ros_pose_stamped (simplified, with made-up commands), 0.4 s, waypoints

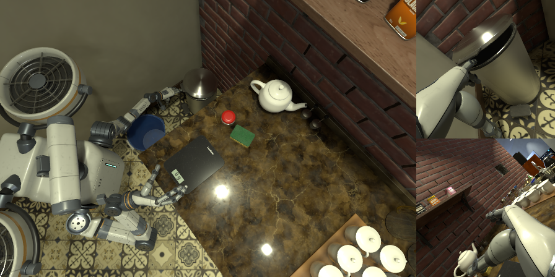R 410 14 1003, 53 85 8, 80 -53 30, 96, tips 15 -12 123, 21 106 124, 4 106 125, -13 107 122, -28 104 102. L 216 609 328, 15 13 -98, -66 -72 -20, 96, tips 11 13 122, 26 -144 97, 4 -106 126, -12 -107 122, -28 -105 102. Camera 551 -19 1697, -4 25 -97, 99 12 -1
right_pose: {position: {x: 0.4099, y: 0.0138, z: 1.0028}, orientation: {x: -0.537, y: -0.415, z: -0.688, w: 0.254}}
right_gripper: {position: 0.0960}
right_thumb: {thumb_x: 0.0149, thumb_y: -0.0120, thumb_z: 0.1231}
right_index: {index_x: 0.0211, index_y: 0.1056, index_z: 0.1242}
right_middle: {middle_x: 0.0039, middle_y: 0.1063, middle_z: 0.1253}
right_ring: {ring_x: -0.0125, ring_y: 0.1067, ring_z: 0.1216}
right_little: {little_x: -0.0281, little_y: 0.1044, little_z: 0.1022}
left_pose: {position: {x: 0.2161, y: 0.6088, z: 0.3276}, orientation: {x: -0.927, y: 0.361, z: -0.049, w: 0.087}}
left_gripper: {position: 0.0960}
left_thumb: {thumb_x: 0.0111, thumb_y: 0.0128, thumb_z: 0.1224}
left_index: {index_x: 0.0265, index_y: -0.1435, index_z: 0.0969}
left_middle: {middle_x: 0.0039, middle_y: -0.1059, middle_z: 0.1257}
left_ring: {ring_x: -0.0124, ring_y: -0.1066, ring_z: 0.1220}
left_little: {little_x: -0.0282, little_y: -0.1046, little_z: 0.1021}

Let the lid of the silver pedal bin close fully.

right_pose: {position: {x: 0.4099, y: 0.0140, z: 1.0027}, orientation: {x: -0.534, y: -0.420, z: -0.686, w: 0.259}}
left_pose: {position: {x: 0.2105, y: 0.6066, z: 0.2921}, orientation: {x: -0.926, y: 0.361, z: -0.055, w: 0.100}}
left_thumb: {thumb_x: 0.0112, thumb_y: 0.0130, thumb_z: 0.1223}
left_index: {index_x: 0.0274, index_y: -0.1451, index_z: 0.0955}
left_middle: {middle_x: 0.0032, middle_y: -0.1068, middle_z: 0.1261}
left_ring: {ring_x: -0.0124, ring_y: -0.1064, ring_z: 0.1221}
left_little: {little_x: -0.0281, little_y: -0.1044, little_z: 0.1022}
